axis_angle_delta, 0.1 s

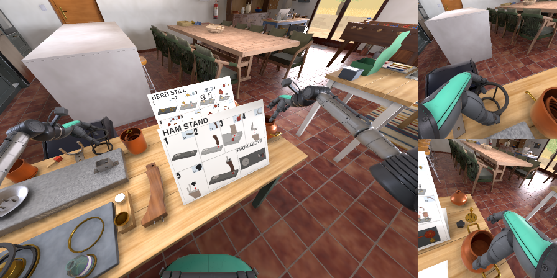R 725 -310 886, 11 40 -91, 97 -26 0, 96, tips 15 -11 123, 24 105 125, 6 106 125, -10 40 66, -21 39 59. L 610 527 837, 24 -42 -88, -87 -50 0, 71, tips 15 -1 125, 23 -99 126, 6 -74 125, -10 -43 56, -22 -42 51. Base. Head 0 38. Camera 143 0 1292, 70 0 -71, 0 -100 0

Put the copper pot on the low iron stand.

right position: 0.0 0.0 -0.6; thumb: 0.0 -0.1 0.0; index: 0.0 0.1 0.0; middle: 0.0 0.0 0.0; ring: 0.0 0.0 0.0; little: 0.1 0.1 0.0
left position: 0.0 0.0 0.1; gripper: 5.6; thumb: 0.1 -0.9 0.1; index: -0.1 0.4 0.1; middle: 0.0 0.3 -0.1; ring: 0.0 0.0 0.0; little: 0.1 0.0 0.0
